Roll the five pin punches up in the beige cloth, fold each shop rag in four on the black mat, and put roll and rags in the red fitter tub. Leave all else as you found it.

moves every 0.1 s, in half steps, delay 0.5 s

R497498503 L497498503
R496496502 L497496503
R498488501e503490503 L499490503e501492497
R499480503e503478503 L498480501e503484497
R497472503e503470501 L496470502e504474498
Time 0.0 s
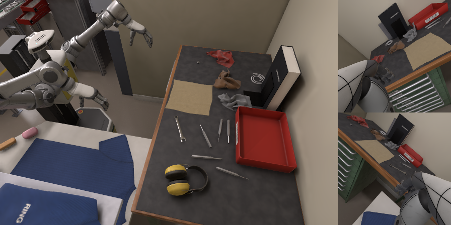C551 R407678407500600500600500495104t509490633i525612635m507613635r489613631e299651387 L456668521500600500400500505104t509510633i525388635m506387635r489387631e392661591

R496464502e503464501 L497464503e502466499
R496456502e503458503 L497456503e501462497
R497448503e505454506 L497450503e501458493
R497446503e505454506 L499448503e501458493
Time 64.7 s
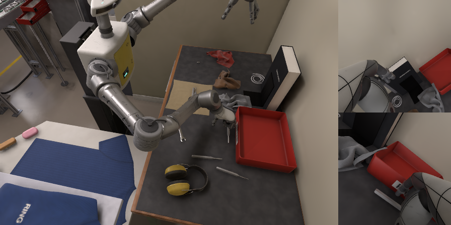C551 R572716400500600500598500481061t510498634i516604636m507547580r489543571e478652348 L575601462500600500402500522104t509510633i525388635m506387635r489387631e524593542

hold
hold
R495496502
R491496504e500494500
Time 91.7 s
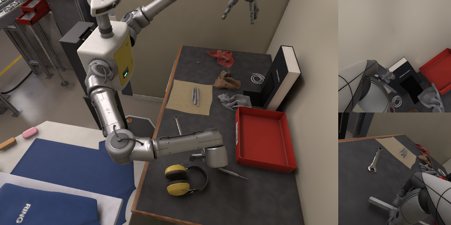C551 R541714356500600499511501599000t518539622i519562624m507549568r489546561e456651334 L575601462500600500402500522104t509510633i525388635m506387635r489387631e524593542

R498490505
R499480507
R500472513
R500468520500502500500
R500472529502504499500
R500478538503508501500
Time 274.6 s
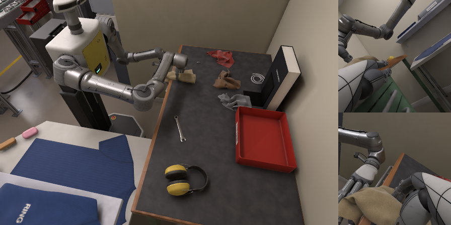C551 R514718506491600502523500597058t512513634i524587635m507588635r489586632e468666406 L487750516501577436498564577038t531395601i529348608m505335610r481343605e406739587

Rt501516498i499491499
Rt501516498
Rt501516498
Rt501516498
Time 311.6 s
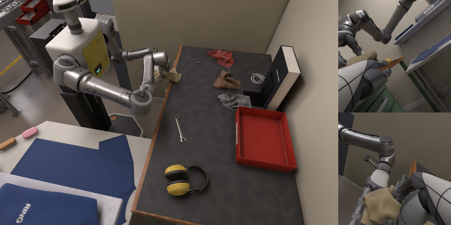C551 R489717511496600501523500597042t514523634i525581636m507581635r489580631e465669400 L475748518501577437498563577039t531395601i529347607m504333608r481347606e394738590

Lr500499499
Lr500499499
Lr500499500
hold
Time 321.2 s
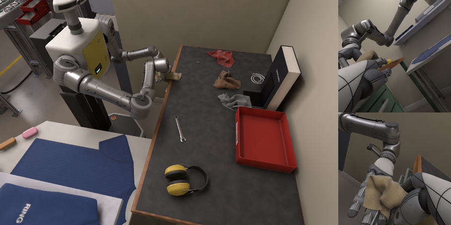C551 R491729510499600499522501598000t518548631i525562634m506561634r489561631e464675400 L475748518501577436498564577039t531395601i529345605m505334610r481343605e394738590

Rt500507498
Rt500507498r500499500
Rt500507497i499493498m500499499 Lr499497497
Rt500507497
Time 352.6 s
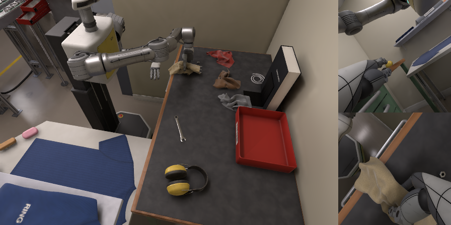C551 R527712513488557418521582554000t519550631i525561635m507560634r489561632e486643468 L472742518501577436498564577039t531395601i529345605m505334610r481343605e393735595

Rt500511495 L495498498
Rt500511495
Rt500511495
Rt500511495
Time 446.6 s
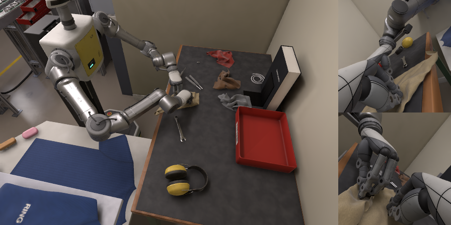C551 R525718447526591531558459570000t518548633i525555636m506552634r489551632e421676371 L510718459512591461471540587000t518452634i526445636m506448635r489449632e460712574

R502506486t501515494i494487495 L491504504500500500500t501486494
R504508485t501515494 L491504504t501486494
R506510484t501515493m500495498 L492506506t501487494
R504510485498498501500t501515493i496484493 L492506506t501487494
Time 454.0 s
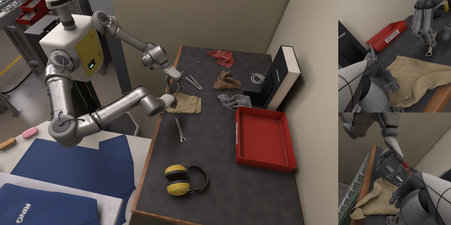C551 R495704420513597520554476581026t515530634i525571635m507572635r489572631e396656353 L507710463500600493412503547035t514475634i525424635m507423635r489423631e468704553

R492538512 L501526497
R498532510 L498522501
R499524507 L497518503
R500514504 L497512503
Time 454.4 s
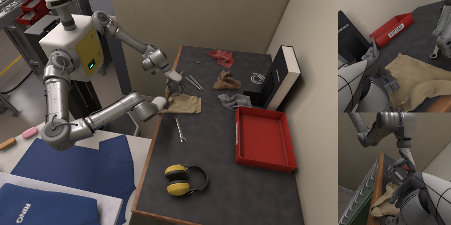C551 R485710422513595527544470585026t515529634i525572635m507572635r489572631e390660352 L508713459497600494407499537035t514475634i525423635m507423635r489423631e467705547

R500506504
hold
Lm499500501
hold
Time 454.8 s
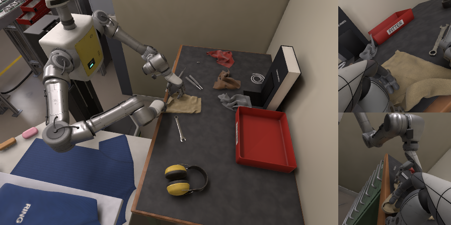C551 R484717424513595527543470585026t515529634i525572635m507572635r489572631e391663352 L508718458497600494407499537035t514475634i525423635m507423635r489423631e465706548

hold
R500496504 L502498504m500499501
R501492506 L505492502t500499500i500501500m500501501r500502500
Li500499500m501500500r500504500
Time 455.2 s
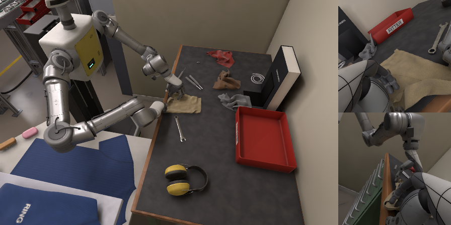C551 R484718424513595527543470585026t515530634i525572635m507572635r489572631e391664353 L508718458498600494407500537035t514475634i525423635m506424635r489423631e465707548

L501496502t500493499i500503500m500502499r500506500
Lt501488498i499506499m500503499
Lt501486497i499508499m500504499
Lt500489497i499506498m500504499r500502500
Lt499506502i501498501m500500501r500501500
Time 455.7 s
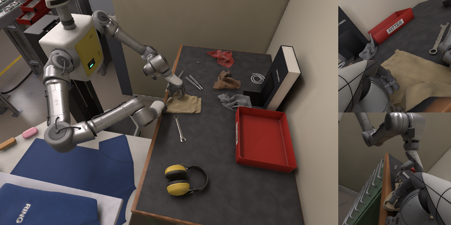C551 R485717425513595527543470585026t515530634i525572635m507572635r489572631e391664353 L509718458497600494407499537034t514474634i525424635m506424636r489424631e465706548

Lm500498501
Lt499504501i501499501m500500501r500502500
Lt500502500i500500501r500499500
Rt500503500i500497500m500497500r500497500 Lt500498500i500504500m500505500r500502500
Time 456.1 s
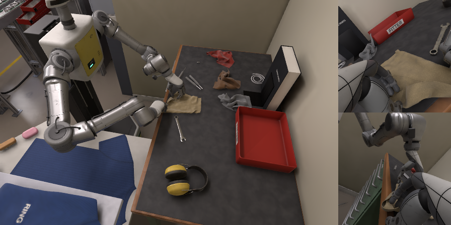C551 R485717424513595527543470585026t515530634i525572635m507572635r489572631e391664353 L509718458497600494407499537015t517461631i524431634m507428634r489429631e465706548

Rt500502500i500499500m500499500r500495500 Li499500500m500501500r500502500
Rt500506499i500497500m500499500r500495500 Lt500494499i500503499m500501499r500504500
Rt500501500i500499500m500498500r500499500 Lt500500501i500502500m500502500r500501500
Rt500501500m500499500r500498500 Lt500499500i500502500m500502500r500502500
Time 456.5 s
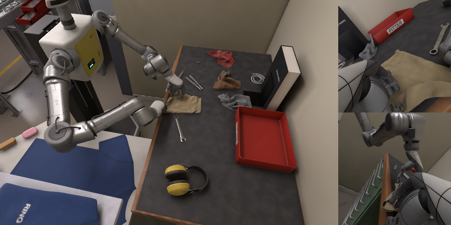C551 R485717424513595527543470585026t515530634i525572635m507572635r489572631e391664353 L509718458497600494407499537022t516467633i525429635m506428635r489430631e465706548

Rt500506498i500497499m500498499r500497500 Lt500495499i500504500m500503500r500503500
Rt500500501i500499500m500499500r500501500 Lt500501500i500499500m500499500r500499500
Rt500503500i500498500r500498500 Li500500501m500500501
Rt500505499i499497500m500498500r500498500 Li500499500m500500501
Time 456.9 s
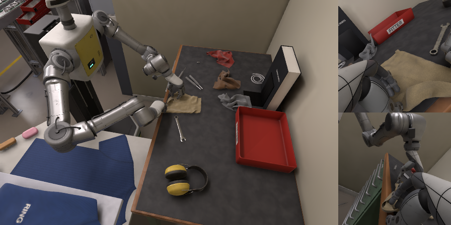C551 R485717424513595527543470585020t516533634i525569635m507569635r489568631e391664353 L509718458497600494407499537018t516465634i525432635m506431635r489433631e465706548

Rt501511496i499494498m500496499r500496500 Lm500501500
Rt500508497r500497500 Lt500498500i500503499m500503499r500503500
Rt500508498i500495499m500496499r500498500 Lt500497499m500502499r500506500
Rt499504499 Lt500499500i500500501r500501500
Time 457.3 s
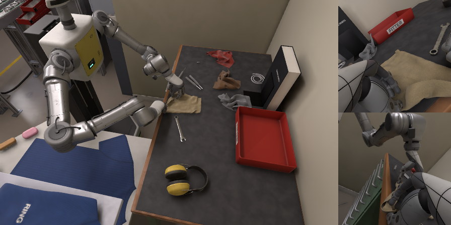C551 R485717424513595527543470585016t516535634i525567635m507568635r489566631e391664353 L509718458497600494407499537018t516466634i525432636m507431636r489432631e465706548

Rt499503500r500499500 Li500499500r500501500
Rt499503499i500497499m500499500r500498500 Lt500495499i500502499m500501499r500502500
Rt499502500i500498500 Lt501489497i499506498m500503499r500504500
Rt499500501r500498500 Lt501487496i499507498m500504499
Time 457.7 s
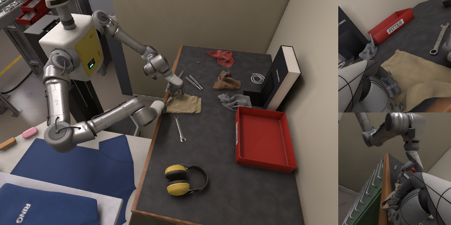C551 R485717424513595527543470585002t518545631i524562633m507564634r489563631e391664353 L509718458497600494407499537015t516465634i525434635m506434635r489435631e465706548

Rt499498501i500499500m500500501 Lt500491497
Rt499503499i500497499m500498500r500498500 Lt500495498r500501500
Rt500506498i499496499m500497500r500498500 Lt499497500i500502500m500501500
Rt500507498i499496499 Lt499498500m500501500r500501500
Rt500506498 Lt499497500r500501500
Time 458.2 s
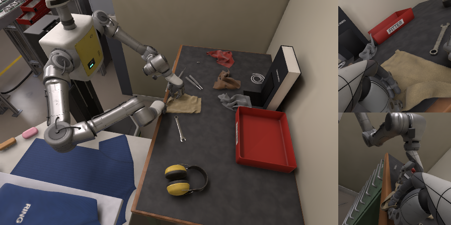C551 R485717424513595527543470585000t518546631i524561634m506562634r489561631e391664353 L509718458497600494407499537005t517458632i524437634m506436634r489438631e465706548

Rt500507498i499495499m500498500r500499500 Lt499496499i500504499m500502500r500502500
Rt500507498i499494498 Lt499496499m500502500r500502500
Rt500507498r500498500 Lt499496499m500502500r500502500
Rt500507497i500493497m500498499 Lt499496499i499504499m500502500r500502500
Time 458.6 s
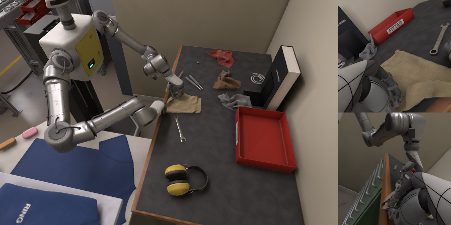C551 R485717424513595527543470585000t518546632i524560635m506560634r489558631e391664353 L509718458497600494407499537000t518452631i524440634m506439634r489440631e465706548

Rt500508497r500498500 Lt499495499
Rt500507498i499493498 Lt500495498i499505498r500502500
Rt500507497 Lt500495498i499506498m500502499
Rt500507497 Lt500495498
Rt500508497i499493497 Lt500495498r500501500
Rt500508497 Lt500494498m500501500
R499496503500502500500t500508497 L498494505499500498500t500494498
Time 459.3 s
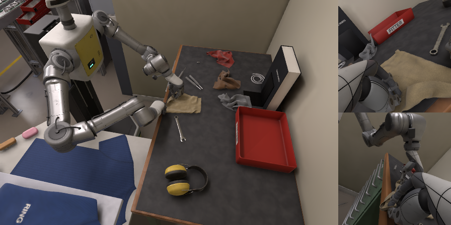C551 R485717424513595527543470585000t518547632i524560635m506557633r489555631e391664353 L509718458497600494407499537000t518452632i524441634m506443633r489444631e465706548

R499492503500504500500t500508497i499493498 L496490506498500496500t500494498
R501490502501504497500t500508497 L495488509496498495500t500494498
R502488504501506497500t500508497 L494484511496498495500t500494498
R503486503502508499500t500508497 L492482512495498494500t500494498m500502500
R503486503502508499500t500508497m500499500 L492480512497498493500t500494498r500501500
R503488503501508497500t500508497 L494480511497498493500t499507502i501498501m500498501
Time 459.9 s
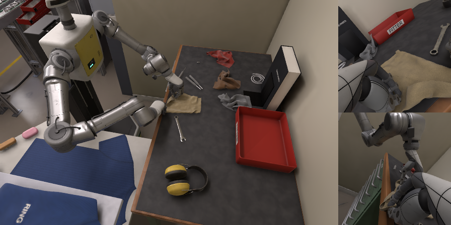C551 R485716424513595527545470584000t518547632i525560635m507557633r489555631e391663352 L509717459499600493407501537000t518451632i524441634m507443634r489444631e465706549

R503490501t500508497 L495486509t499503502i501501501m500501501r500502500
Rt500508497r500499500 Li501503501m500502501r500499500
R499498503t500508497 Lt500499501i500505500r500499500
Rt500508497 Lt500499500i499502500m500501500
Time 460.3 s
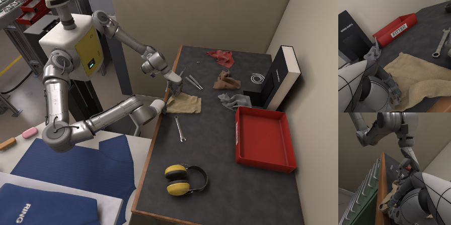C551 R486714425516595528549468581000t518547632i525560635m507557633r489555631e390662352 L508713461504599490407507535000t518451632i524441634m507443634r489445631e465707551

R499498503t500508497 Lt501492498i499505498m500503499
Rt500508497 Lt501486495i498507497m500504498
Rt500508497 L498496501t501490496i499505497m500502498r500498500
Rt500508497 L500496496500502504500t499504499i500494500m500492500r500491500
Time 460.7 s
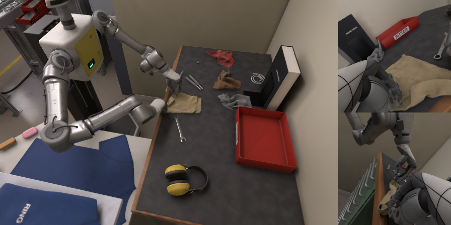C551 R487713424517595528550468581000t518547632i525560635m507557633r489555631e390661352 L507712461505599489407508535000t518455634i525443636m507444636r489445631e465707551

Rt500508497i498493497 L501496488501506511500t497517501i501485501m501478503r500481500
Rt500508497 L501496482502508514500t497519501i501484501m500483501
Rt500508497 L502496479503508516500t497519501i500485500m499488499r500490500
Rt500508497 L503494479504508518500m499494498r500493500
Rt500508497 L502494481502506519500
Rt500508497 L501498482501508517500i500498500e513474481
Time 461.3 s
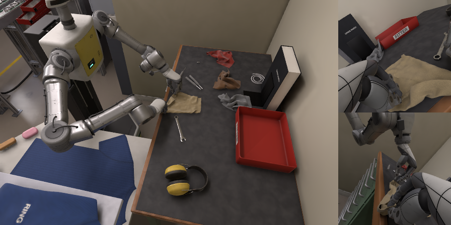C551 R487713424517595528550468581000t518547632i525560635m507557633r489555631e390661352 L508712460502599490407506536000t518454633i525441635m507441635r489440631e465706550

Rt500508497 L500504485501506513500e516472493
Rt500508497 L500508487501502506500e514478496
Rt500508497 L498514490499502503500e505490498
Rt500508497 L497518493
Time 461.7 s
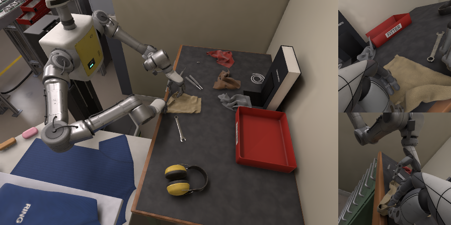C551 R487713424517595528550468581000t518547632i524560635m507557633r489555631e390661352 L508711455488599493409492541034t514475634i525424635m506424635r489424631e468702544

Rt500508497 L496516495
Rt500508497 L496512500
Rt500508497 L496508502
Rt500508497
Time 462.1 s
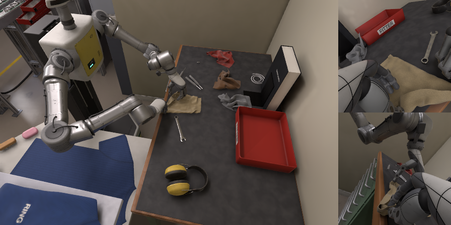C551 R487713424517595528550468581000t518547632i524560635m507557633r489555631e390661352 L508713452480598494412485544037t514476634i525422635m506422635r489422631e470697543

Rt500508497
Rt500508497
Rt500508497
Rt500508497
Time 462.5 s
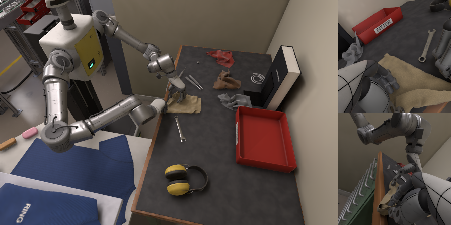C551 R487713424517595528550468581000t518547632i524560635m507557633r489555631e390661352 L507716450480598494412485545037t514476634i525422635m506422635r489422631e469699543

Rt500508497
Rt500508497
Rt500508497
Rt500508497
Rt500508497
Rt500508497 Lt500498500i500503500m500503500r500503500
Rt500508497 L495498504t501495499i500502500m500501500r500506500
Rt500508497 L492500506t500497500r500501500
Rt500508497 L492500506t501497500i500503500m500503500r500503500
Rt500508497 L493498503t500497500i500505500m500505500r500504500
Rt500508497 L493498503t501496500i500505500
Rt500508497 L492498506t501496500i500505500m500505500r500505500
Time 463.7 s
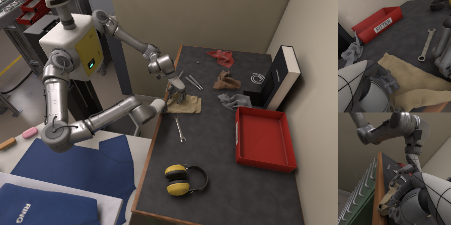C551 R487713424517595528550468581000t518547632i524560635m507557634r489555631e390661352 L507717450480598494412485545034t514474634i525424635m506424635r489424631e469699543

Rt500508497 L492498506t501496500i500504500m500505500
Rt500508497 L494500505i500505500r500505500
Rt500508497 L494500505t501497500i500504500m500505500
Rt500508497 L492498506t500499500i500502500m500501500r500504500
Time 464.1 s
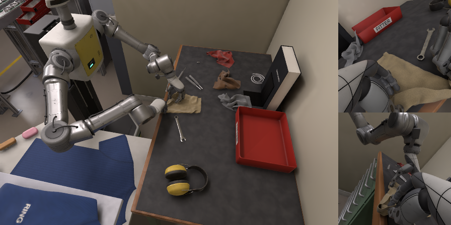C551 R487713424517595528550468581000t518547632i524560635m507557634r489555631e390661352 L506717451480598494412485545024t515469634i525429635m506428635r489429631e469700543

Rt500508497 L492498506t500493498i499504498m500502499r500505500
Rt500508497 Lt501488497i499507498m500503499r500505500
Rt500508497 L497500503t501487496i499507498
Rt500508497 Lt500491497
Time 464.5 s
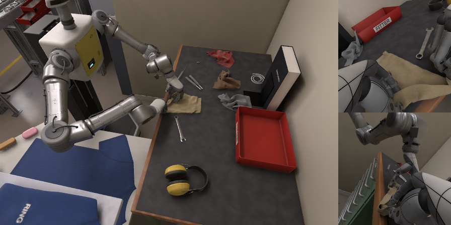C551 R487713424517595528550468581000t518547632i524560635m507557634r489555631e390661352 L505717452480598494412485545016t516466634i525434636m506433635r489434632e468701544

Rt500508497 Lt500495498i500503499m500502499r500501500
Rt500508497 Lt499496499r500501500
Rt500508497 Lt499496499
Rt500508497 Lt499496499i499504499m500501500r500501500
